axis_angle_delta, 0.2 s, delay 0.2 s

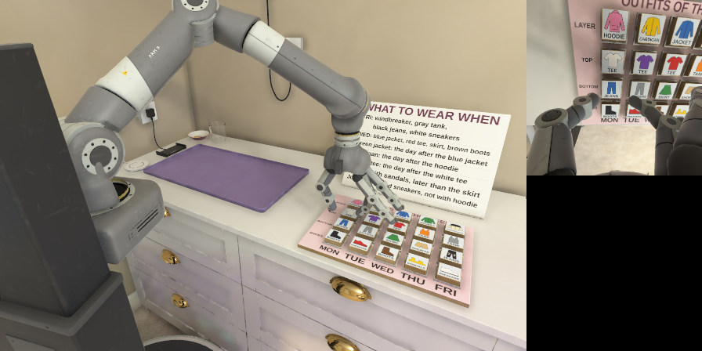R 343 -501 83, -3 -7 -100, -27 -96 7, 50, tips 0 -38 176, 30 124 158, 0 36 178, -30 120 161. Base. Camera -382 -500 533, 85 26 -45, 27 -96 -4

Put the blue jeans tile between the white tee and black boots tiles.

position: -0.7 -2.8 8.2; rotation: 0.83 -0.55 -0.03 1.5; gripper: 5.1; thumb: 0.0 0.0 0.0; index: 0.0 0.0 0.0; middle: 0.0 0.0 0.0; ring: 0.0 0.5 -0.5
base: 0.0 0.0 0.0
